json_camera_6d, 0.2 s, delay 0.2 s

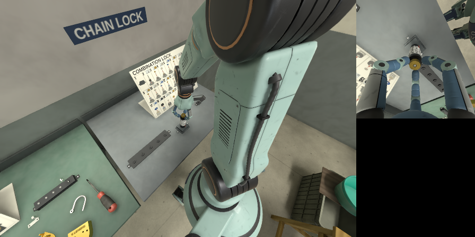R 28 -20 669, 0 58 81, -40 75 -53, 30, tips 0 -23 146, 20 12 146, -20 11 146. Base. Camera 672, 0 -58 -82
{"arm": {"position": [0.028, -0.020, 0.669], "rotation": [0.915, 0.327, -0.236, -0.403, 0.745, -0.531], "gripper": 0.030, "thumb": [0.000, -0.023, 0.146], "index": [0.020, 0.012, 0.146], "middle": [-0.020, 0.011, 0.146]}, "base": [0.000, 0.000, 0.000]}

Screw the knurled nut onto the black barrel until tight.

{"arm": {"position": [0.028, -0.020, 0.669], "rotation": [0.999, -0.040, 0.022, 0.045, 0.813, -0.580], "gripper": 0.031, "thumb": [0.000, -0.023, 0.146], "index": [0.020, 0.012, 0.146], "middle": [-0.020, 0.012, 0.146]}, "base": [0.000, 0.000, 0.000]}
